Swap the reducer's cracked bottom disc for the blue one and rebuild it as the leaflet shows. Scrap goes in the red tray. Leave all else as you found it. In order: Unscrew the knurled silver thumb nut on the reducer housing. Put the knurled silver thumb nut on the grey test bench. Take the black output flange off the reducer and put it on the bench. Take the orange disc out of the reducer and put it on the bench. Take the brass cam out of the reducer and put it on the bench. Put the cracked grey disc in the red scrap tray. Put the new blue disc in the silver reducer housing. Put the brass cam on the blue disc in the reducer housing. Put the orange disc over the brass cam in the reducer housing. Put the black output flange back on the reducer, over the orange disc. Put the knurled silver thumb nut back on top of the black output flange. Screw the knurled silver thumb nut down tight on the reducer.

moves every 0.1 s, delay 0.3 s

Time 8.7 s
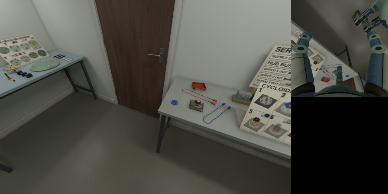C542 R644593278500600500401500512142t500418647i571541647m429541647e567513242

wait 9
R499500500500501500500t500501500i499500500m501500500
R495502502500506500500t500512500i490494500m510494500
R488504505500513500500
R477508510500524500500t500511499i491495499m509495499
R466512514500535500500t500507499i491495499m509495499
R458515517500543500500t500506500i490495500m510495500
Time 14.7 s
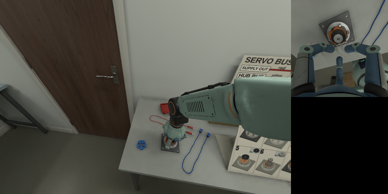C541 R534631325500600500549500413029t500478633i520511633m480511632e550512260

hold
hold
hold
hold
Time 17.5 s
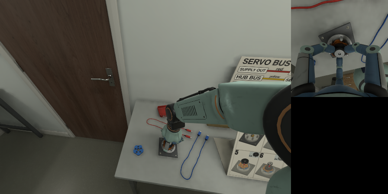C541 R530642321500600500552500414023t500481633i517510633m483510632e547518262

R500498500500491500500t500509494i488493491m512493491
R500498500500480500500t500513492i484491487m516490488
R500498500500466500500t500512492i484491486m516491487
R500498500500455501500t500513491i483489485m518491486
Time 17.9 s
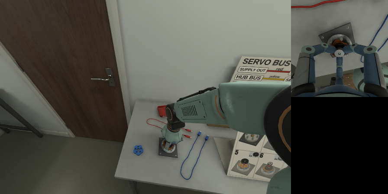C541 R530642321500600500555500416021t500481633i516509633m484510633e547518262

R500498500500447501500t500515489i483486483m522491483
R500498500501445500500i483483482m524493482
R500498500501445500500i485480482m525496482
R501498500500445500500i486479482m525497482
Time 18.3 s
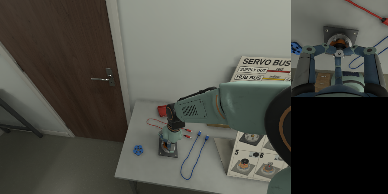C541 R530642321500600500591500458020t500483632i512513632m482504632e547518262

R500498500500449500500
R500499501500462500500i483480481m524497483
R500499502500483500500
hold
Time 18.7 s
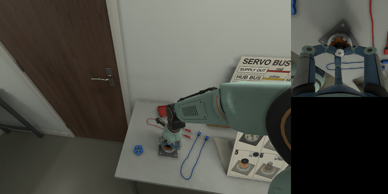C541 R536643323500600500593500536019t500483632i514513633m484504632e552519264

Ri482480480m522496483
R499499502
R499499502500498500500t500513492i485481484m519499487
R499499502500495500500t500511493i487483486m516500489
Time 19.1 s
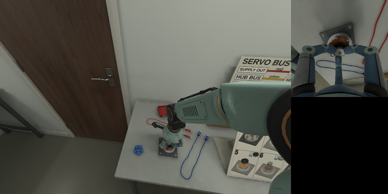C541 R536643323500600501581500558019t500483632i515512633m485506632e552519264

R499499502500486500500t500509494i488485488m513500491
R499499502500473500500t500508495i488489490m510498493
R499499502500460500500t500507496i489490491m508498494
R499499502500449500500m507498495
